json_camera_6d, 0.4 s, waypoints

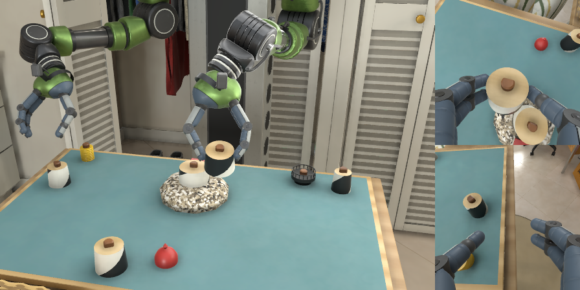R -396 -34 1016, -9 94 -33, -99 -6 11, 62, tips 0 -40 146, 12 39 147, -12 39 147. L 3 13 821, 3 99 -16, -100 3 -3, 47, tips 0 32 145, 12 -32 147, -12 -32 146. Base. Camera 499, 0 -90 -43
{"right": {"position": [-0.396, -0.034, 1.016], "rotation": [-0.088, -0.336, -0.938, -0.992, -0.057, 0.113], "gripper": 0.062, "thumb": [0.000, -0.040, 0.146], "index": [0.012, 0.039, 0.147], "middle": [-0.012, 0.039, 0.147]}, "left": {"position": [0.003, 0.013, 0.821], "rotation": [0.027, -0.163, -0.986, -0.999, 0.030, -0.033], "gripper": 0.047, "thumb": [0.000, 0.032, 0.145], "index": [0.012, -0.032, 0.147], "middle": [-0.012, -0.032, 0.146]}, "base": [0.000, 0.000, 0.000]}

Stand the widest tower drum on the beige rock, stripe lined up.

{"right": {"position": [-0.396, -0.034, 1.016], "rotation": [-0.087, -0.336, -0.938, -0.992, -0.057, 0.113], "gripper": 0.062, "thumb": [0.000, -0.040, 0.146], "index": [0.012, 0.039, 0.147], "middle": [-0.012, 0.039, 0.147]}, "left": {"position": [-0.016, 0.006, 0.834], "rotation": [-0.020, -0.424, -0.905, -1.000, 0.010, 0.018], "gripper": 0.032, "thumb": [0.000, 0.011, 0.139], "index": [0.012, -0.014, 0.142], "middle": [-0.012, -0.014, 0.142]}, "base": [0.000, 0.000, 0.000]}
